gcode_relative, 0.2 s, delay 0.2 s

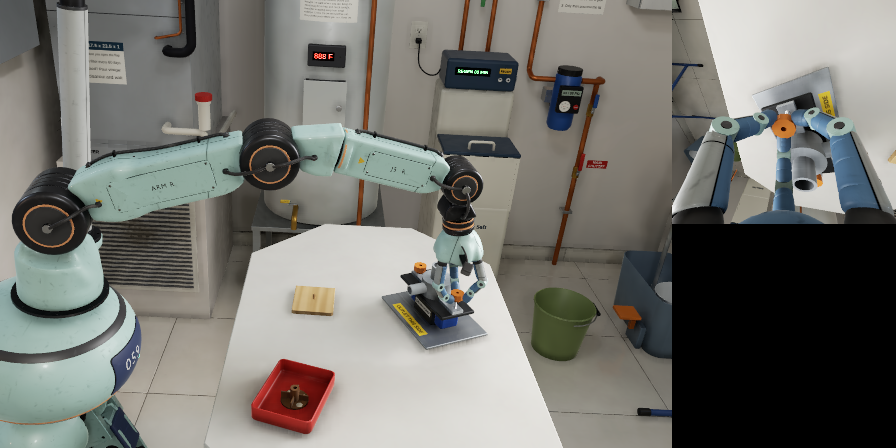R 714 119 107, 13 2 -99, -88 45 -11, 21, tips 0 -18 146, 16 9 146, -17 10 146. Base. Camera 474 -980 807, -1 89 -45, 100 4 5

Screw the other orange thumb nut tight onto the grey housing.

G91 G1 X-0.2 Y0.1 Z-3.7 A0.0 B0.0 C0.0 S6.4
